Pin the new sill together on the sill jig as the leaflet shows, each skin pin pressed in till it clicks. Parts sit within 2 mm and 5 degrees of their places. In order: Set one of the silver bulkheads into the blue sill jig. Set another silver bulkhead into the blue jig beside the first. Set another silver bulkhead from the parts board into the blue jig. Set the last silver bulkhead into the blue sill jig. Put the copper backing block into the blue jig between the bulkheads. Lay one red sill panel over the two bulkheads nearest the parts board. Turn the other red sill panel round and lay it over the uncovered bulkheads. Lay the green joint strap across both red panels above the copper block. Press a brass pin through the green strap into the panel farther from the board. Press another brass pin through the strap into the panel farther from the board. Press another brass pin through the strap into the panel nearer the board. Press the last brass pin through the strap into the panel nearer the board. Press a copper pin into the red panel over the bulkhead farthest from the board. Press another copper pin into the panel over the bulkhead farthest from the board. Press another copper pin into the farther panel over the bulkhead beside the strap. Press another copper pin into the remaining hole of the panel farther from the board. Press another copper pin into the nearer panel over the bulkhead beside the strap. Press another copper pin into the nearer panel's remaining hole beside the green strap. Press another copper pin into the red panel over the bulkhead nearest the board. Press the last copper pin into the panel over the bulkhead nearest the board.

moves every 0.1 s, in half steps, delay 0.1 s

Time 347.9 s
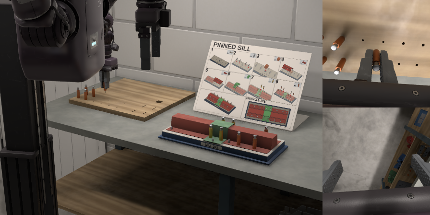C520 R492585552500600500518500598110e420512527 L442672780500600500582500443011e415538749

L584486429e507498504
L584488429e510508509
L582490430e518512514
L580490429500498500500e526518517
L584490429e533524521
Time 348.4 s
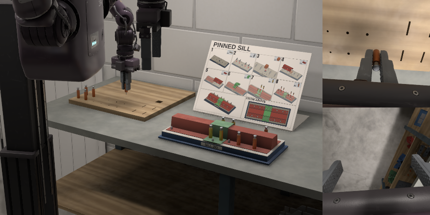C520 R492586552500600500517500598110e420511527 L466669761500600500583500444011e420541752

L585490427e538530525
L582490428
L582490428
L582490428
L582490428
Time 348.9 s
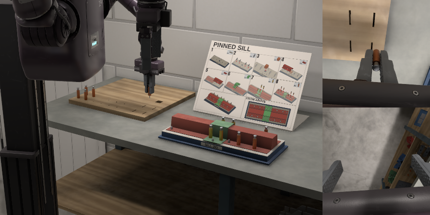C520 R492585552500600500517500598110e420511527 L490666742500600500583500444011e434551759

L582490430
L582490428
L582490428
L582490428
L582488428
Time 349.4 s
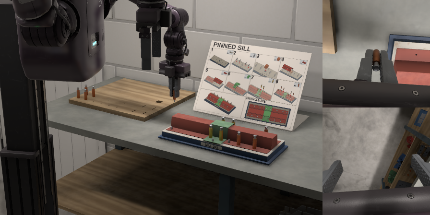C520 R492585552500600500517500598110e420511527 L514664723499600500583500444011e458566761

L582488428501498498500
L582490430
L582490428e598538452
L582490428e596522445
L582488430e591506439
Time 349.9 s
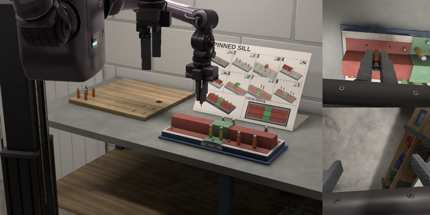C520 R492585552500600500518500598110e420512527 L538661704500600500583500445011e484578750

L581490427e588498432
L582492428498500499500e583484426
L582496428e582474415
L581508432e577470407
L576522434e566478402
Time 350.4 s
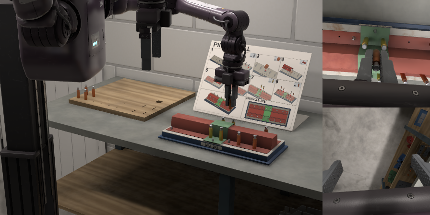C520 R492586552500600500518500598110e419512527 L562661684499600500583500445011e507573729

L562536447501500498500e549494409
L544548462e534512423
L523550480e516526451
L506542494e507528473
L500528500e503518484
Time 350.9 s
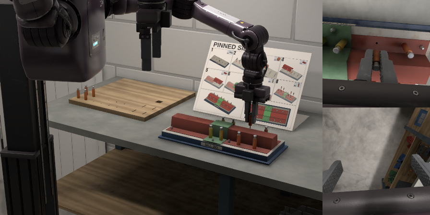C520 R492586552500600500517500598110e419512527 L573673675500600500583500445011e515576712

L497518501
L496510501
hold
hold
L497498501
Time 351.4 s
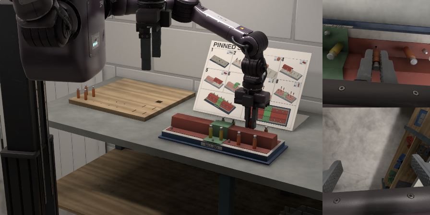C520 R492586552500600500517500598110e419512527 L574676675500600500583500445011e516577712

hold
L497502501
L497506501
L497508501
L497510501
L496514499
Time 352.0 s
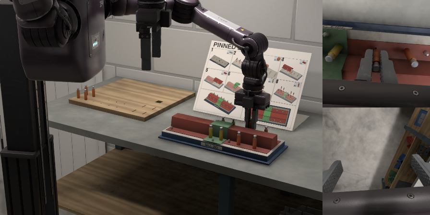C520 R492585552500600500517500598110e419512527 L574678675500600500583500445011e516578711

L496514499
L498518499
L498522499
L498522499
L498526499
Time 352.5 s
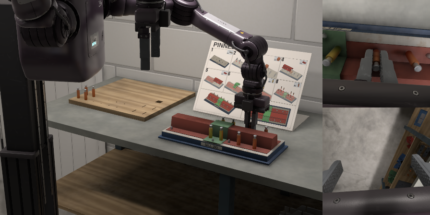C520 R492585552500600500517500598110e420512527 L573680675500600500583500445011e516580709

L498526499
hold
L498512499
L496504499
L496500499
L496496499
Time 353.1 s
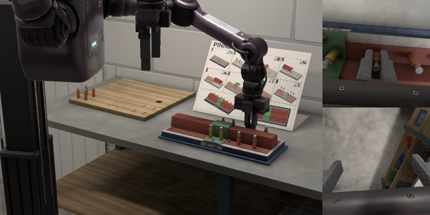C520 R492586552500600500517500598110e420512527 L574681675500600500583500445011e516580710

hold
hold
hold
hold
L499496497500500500516
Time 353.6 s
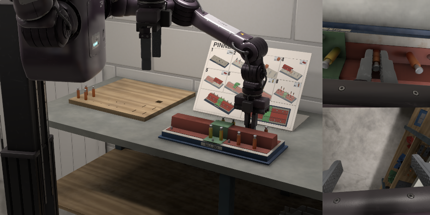C520 R492585552500600500518500598110e419512527 L574681675500600500583500445011e516580710

hold
hold
L498496499498500499500
hold
hold
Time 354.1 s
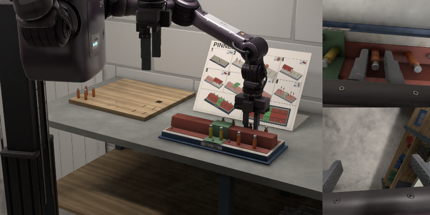C520 R492585552500600500518500598110e419512527 L574680675500600500583500445027e516580710

hold
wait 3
L497498503
L496498505
hold
hold
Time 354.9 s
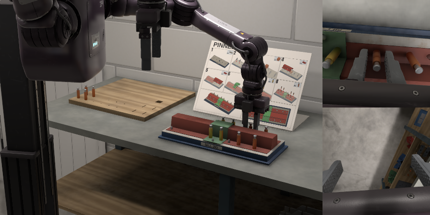C520 R492585552500600500517500598110e419512527 L573680676500600500583500445027e516580711

hold
L496474499
L496448501
L492430506
L484426511e494454525
L463444524e484452541
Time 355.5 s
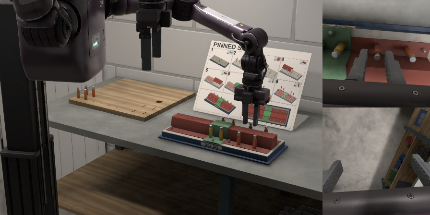C520 R492586552500600500517500598110e419512527 L573669676500600500583500445027e514572716

L440470541
L423490555
L412500564
L409502567
L407502566
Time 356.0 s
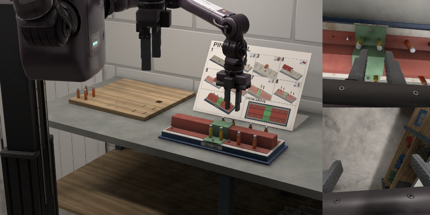C520 R492585552500600500517500598110e419512527 L554663689500600500583500445027e500569738

L407502564
L408502562
L408502562
L407502564
L407502564
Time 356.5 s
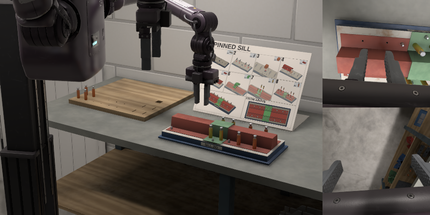C520 R492585552500600500517500598110e420511527 L528664707500600500583500445027e474569756

L407502564
L407502564
L408502562e381500516
L408502562e376502506
L407502564e376496493
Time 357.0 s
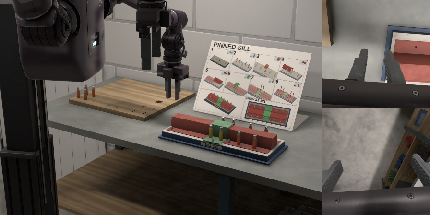C520 R492585552500600500517500598110e420512527 L502665725500600499583500445027e441569762

L407502564502502501500e379488484
L407502564e385484473
L407502564e388480461
L408502562e397476454
L408502562
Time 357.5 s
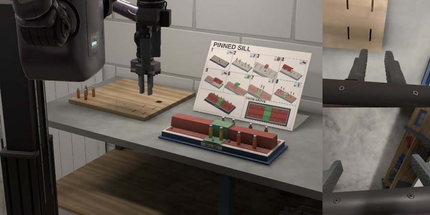C520 R492585552500600500517500598110e420512527 L477666743500600500583500444027e408564752

L408502562500500500500e437444454
L407502564e464418461
L409502565e489410469
L410502563e506414475
L409502565e520426483
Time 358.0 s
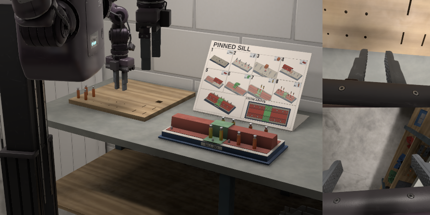C520 R492586552500600500517500598110e420511527 L451667760500600500583500444027e400544742

L409502565e530438493
L408502562e540450500
L410502563e546462509
L415502561e548478516
L432510547e545494523
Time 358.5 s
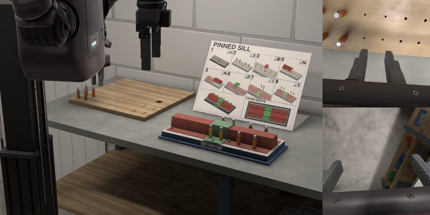C520 R492585552500600500517500598110e420511527 L426667778500600500583500444027e411532743

L449518534e538508525
L470522520e521516520
L487522508
L496512501
L497502497502502501500
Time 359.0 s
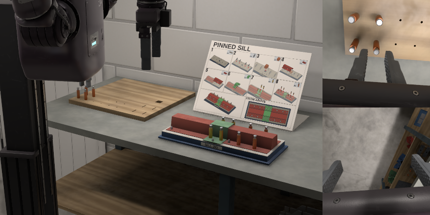C520 R492585552500600500517500598110e420511527 L416673785500600500583500444027e416535748

hold
L499498497500500500500
hold
hold
hold
hold
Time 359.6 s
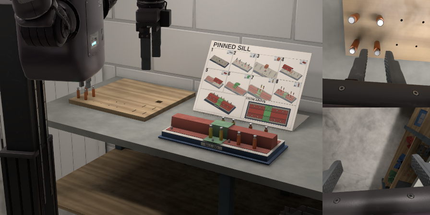C520 R492585552500600500517500598110e420511527 L416673784500600500582500443027e416535748

hold
L499500496
hold
L499498496
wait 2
L498514499
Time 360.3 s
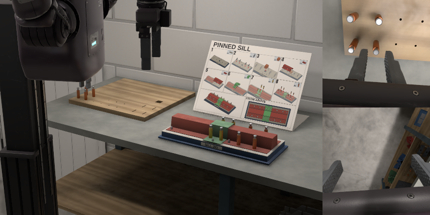C520 R492585552500600500517500598110e420511527 L417673784500600500582500443027e416535748

L498530499
L501540498
L498542499
L499532497
L499518497
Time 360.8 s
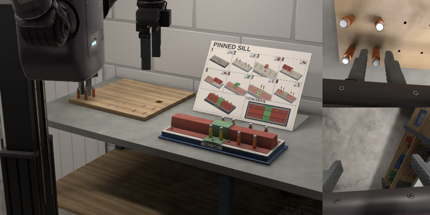C520 R492585553500600500517500598110e420511527 L417683784500600500583500443027e417543752

L499506497
hold
hold
L498500499500500500473
hold
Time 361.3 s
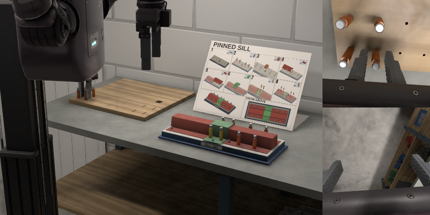C520 R492585552500600500517500598110e420511527 L417684784500600500583500444027e417544752

hold
hold
hold
hold
hold
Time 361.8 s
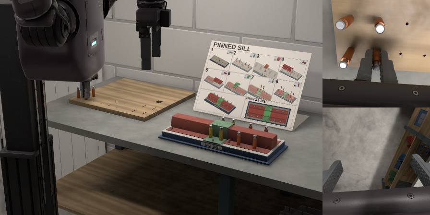C520 R492585552500600500517500598110e420511527 L417684784500600500583500444011e417544752

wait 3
L498484499
L501468498
L505458491
L514454482
L534460461e497460478
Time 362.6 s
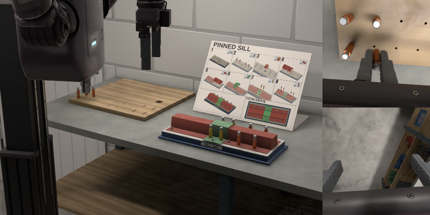C520 R492585552500600500517500598110e420511527 L418676782500600500583500443011e418537749

L555472442e511462485
L567480431e526466492
L573486425e513478492
L574490423e502488492
L573492425e504496499
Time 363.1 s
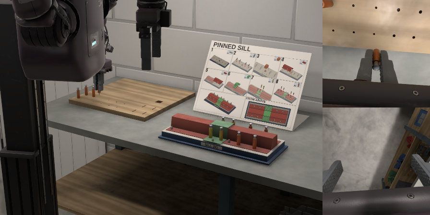C520 R492586552500600500517500598110e420511527 L437670764500600500583500444011e420529746

L571492424
L574492423
L573494425500498500500
L573494425
L574492423e522532524
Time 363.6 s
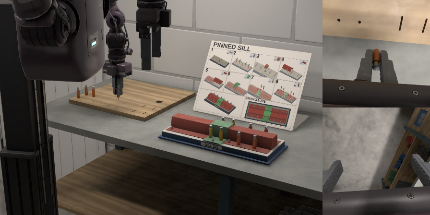C520 R492585552500600500517500598110e420511527 L458669743500600500583501444011e426532750

L573492425e526542530
L573492425
L571492424
L573494425
L573494425
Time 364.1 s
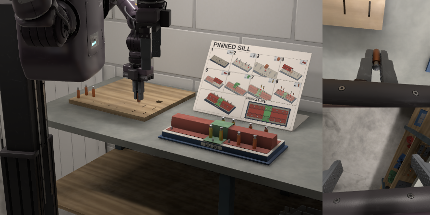C520 R492585552500600500517500598110e420511527 L480667723500600500583500444011e438546758

L573492425498498499500
L573492425
L574492423
L574492423
L571494424
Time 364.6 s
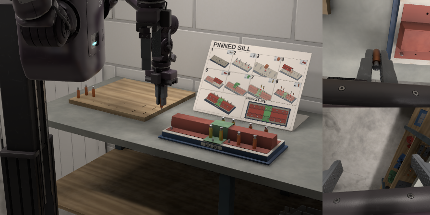C520 R492585552500600500517500598110e420512527 L501665702500600499583500445011e463570760

L571498424e601576455
L571504424e603554443
L570510426e595534441
L556522438e577518445
L541532452501498498500e559508454
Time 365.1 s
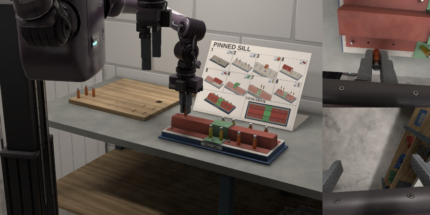C520 R493586552500600500517500598110e420512527 L521668683499600500583500445011e488583746

L526534473e538502468
L513532487e523496480
L503524497
L500516500
hold
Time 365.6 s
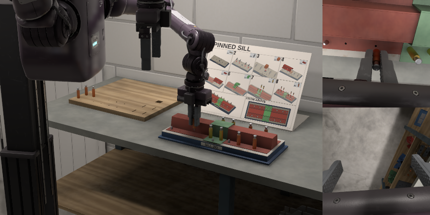C520 R492585552500600500517500598110e419512527 L525675679500600500584500445011e494583742

hold
L498498499
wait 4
L497498501
hold
hold
L497502501
L497506501
